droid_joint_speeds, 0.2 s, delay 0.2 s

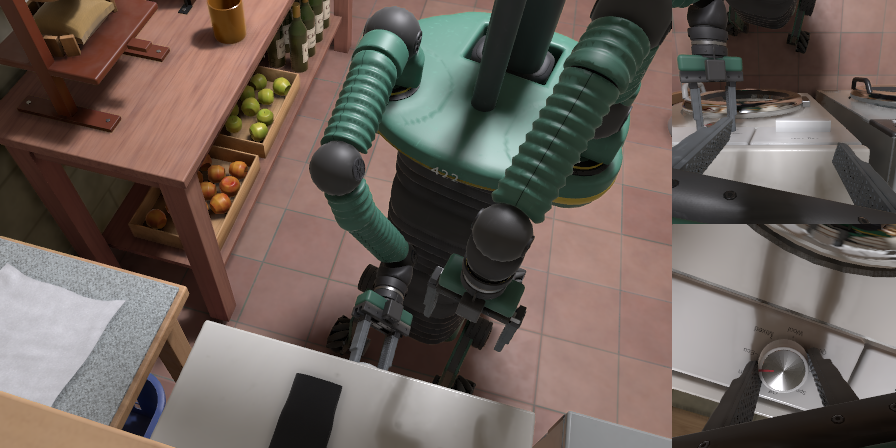R joints -7 94 23 102 -7 -103 -57, 558 26 778, 98 22 0, -19 82 -53, 51. L joints -4 23 3 104 -1 54 7, 482 155 970, 0 0 -100, 0 100 0, 110. Torso joints 615. Base. Camera 940 181 1831, -50 -29 -82, -50 87 0

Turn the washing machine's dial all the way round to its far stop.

[0.48, 0.26, 0.37, 0.02, -0.52, 0.17, 1.49, 0.63, 0.00, 0.00, 0.00, 0.00, 0.00, 0.00, 0.00, 0.00, -0.002, 0.000, 0.000, 0.00]
